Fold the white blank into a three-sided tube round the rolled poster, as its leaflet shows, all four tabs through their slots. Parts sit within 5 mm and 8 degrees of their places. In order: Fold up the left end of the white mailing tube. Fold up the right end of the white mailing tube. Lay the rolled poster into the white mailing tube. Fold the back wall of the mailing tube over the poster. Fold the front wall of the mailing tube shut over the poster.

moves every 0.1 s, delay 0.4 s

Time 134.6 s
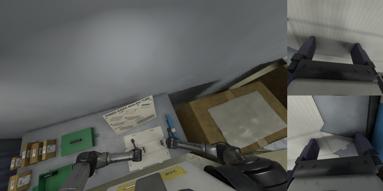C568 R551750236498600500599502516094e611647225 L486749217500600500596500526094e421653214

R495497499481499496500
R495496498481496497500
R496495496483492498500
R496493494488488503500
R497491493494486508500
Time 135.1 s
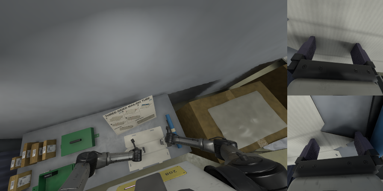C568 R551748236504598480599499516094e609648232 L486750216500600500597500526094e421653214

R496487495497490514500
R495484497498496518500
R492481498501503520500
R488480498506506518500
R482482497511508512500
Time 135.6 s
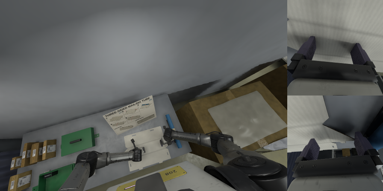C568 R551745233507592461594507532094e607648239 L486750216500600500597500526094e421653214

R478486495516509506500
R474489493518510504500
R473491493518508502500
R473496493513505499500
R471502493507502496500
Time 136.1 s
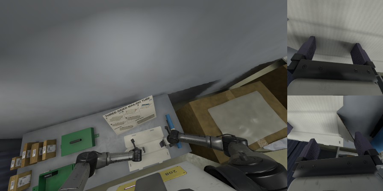C568 R546736233480594472592528528094e618642236 L486750216500600500597500526094e421653214

R472510493503501495500
R474515493501500495500
R480518493
R485518496
R491516497
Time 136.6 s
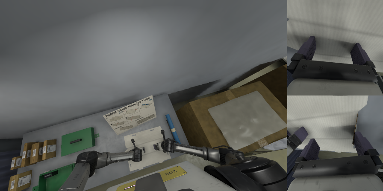C568 R532734229480598495594521525094e612646221 L486750217500600500597500526094e422653214

R495512498e490505502
R498509499e494503503
R499507500e496502502
R500505499
R501504499
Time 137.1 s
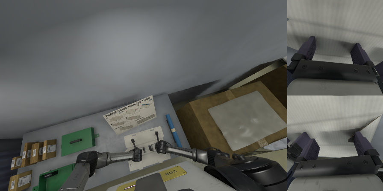C568 R523743227483598495595518526094e599653218 L486750217500600500597500526094e422653214

R501504499
R501504500
R501504500500500500500
hold
hold
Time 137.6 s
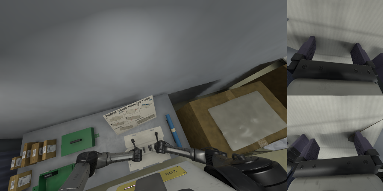C568 R522745227483598495595518526094e597654218 L486749216500600500597500526094e422653214

L489495496500499500500
L477488494500498499500
L464489492500497499500e465487492
L459496492501496498500e465486491
L456500491501495498500
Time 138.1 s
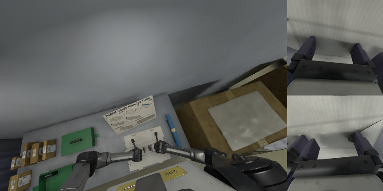C568 R522746227484599496595516526093e596654218 L486749216500600500596500526094e422653214

L456502491500496499500
L466504493500497499500
L478506496500498499500
L490505498
L497502500500499500500
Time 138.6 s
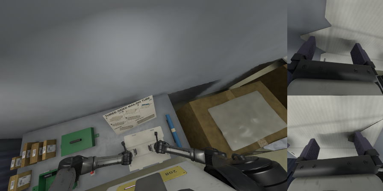C568 R522746227484599496595516526094e596654218 L466746212502600501594498533094e405647209

hold
hold
R501504500 L500503500
R501505500 L500505500
L500506500
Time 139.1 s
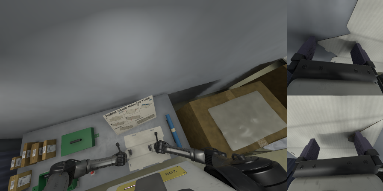C568 R522746227484599496595516526094e596654218 L458748211503600501593497536094e399644206

L501505500e504502503
L503504500501500500500e504502503
L504504500
L506503501
L507503501
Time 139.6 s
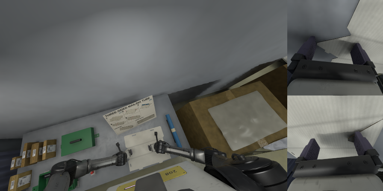C568 R522746227485599496595516526094e596654218 L458749211503600501593497536094e400645205

R501505500 L507501501
L508498501499500498500
L505497501493500497500
L505496502486500495500
L505496502482500494500
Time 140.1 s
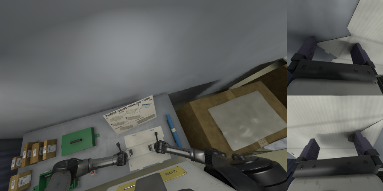C568 R522746227485599496595515526094e596654218 L458750211501600501593498536094e401645207

L505496502482501494500
L506496500482504493500e506494529
R500505499 L506496499484508493500e508495528
L507494497491512492500e505496519
L507491496499514490500e498495509
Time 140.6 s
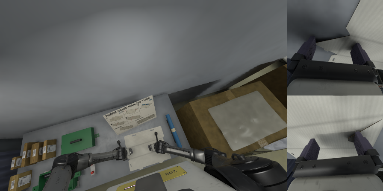C568 R523746227485599496596515525094e596654218 L459748211507598481593501536094e401644213

L507487497504510486500
L507484500508503483500
L509481503511497483500
L512480504513494486500
L519482505515492494500
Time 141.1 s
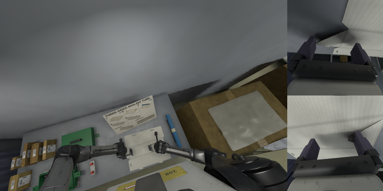C568 R523746227486599496596515525094e596654218 L460745209513592464598493519094e402641223

L523486506517491503500
L526489507518491507500
L526491508517491507500
L527496509510494507500e521517486
L529502508503498507500e527518504
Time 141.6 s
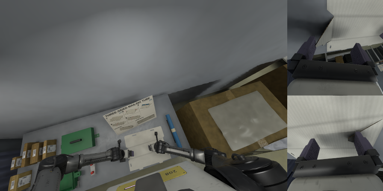C568 R523746227486599496596515525094e596654218 L465736211532594486594472521094e391637213

L529509510500500506500e530518511
L526514506499500504500e531517510
L520518505e527513507
L515518503500500501500e523510505
L509515502
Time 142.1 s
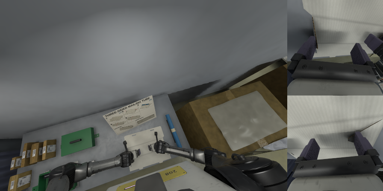C568 R523746227485599496596515525094e596654218 L479735215520598505595479525094e400645201

L506512501
L503509500
L501507500
L500505500
L500504500
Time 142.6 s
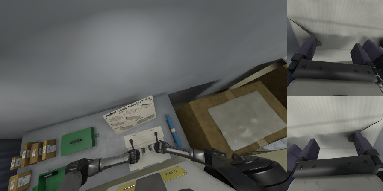C568 R523746227485599496596515525094e596654218 L488743218517598505595483525094e412652205

L499504500
R500503499 L499505500
R501494499500500501500
R504484500500500498500
R513476504501500496500
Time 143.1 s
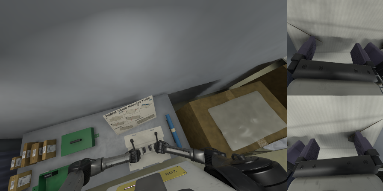C568 R523746227485599496596515525094e596654218 L489746218516599505595483525094e415653205

R524476507502500495500
R538487510501500495500
R544499512e530485511
R532503509500500499500e521489510
hold
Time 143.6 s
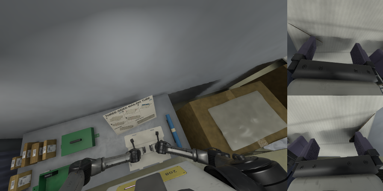C568 R526739228489599497596511526094e600653218 L489746218516599504595484525094e416653205

hold
hold
hold
R518500504501500499500
R535500508
